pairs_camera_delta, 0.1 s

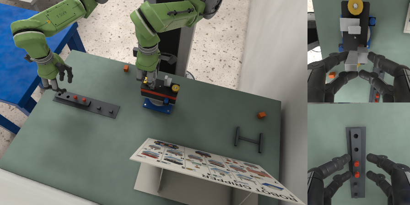R -356 -72 833, 1 48 87, 29 -84 46, 28, tips 19 -22 147, 18 22 147, -18 22 146, -18 -22 147. L -18 -92 780, -1 48 88, -29 84 -46, 29, tips 18 22 147, 18 -23 147, -18 -8 142, -18 8 142. Base. Camera 1603, -1 -48 -88

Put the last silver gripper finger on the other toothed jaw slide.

R: position x=+0 y=+0 z=+0 grip=+1 thumb thumb_x=+0 thumb_y=+0 thumb_z=+0 index index_x=+0 index_y=+0 index_z=+0 middle middle_x=+0 middle_y=+0 middle_z=+0 ring ring_x=+0 ring_y=+0 ring_z=+0 | L: position x=+0 y=+2 z=+4 rotation rx=-0.2 ry=-0.2 rz=+0.1 grip=-15 thumb thumb_x=+0 thumb_y=-13 thumb_z=-4 index index_x=+0 index_y=+18 index_z=-6 middle middle_x=+0 middle_y=+1 middle_z=+0 ring ring_x=+0 ring_y=-1 ring_z=+0 | base forward=+0 left=+0 turn_left=+0.0
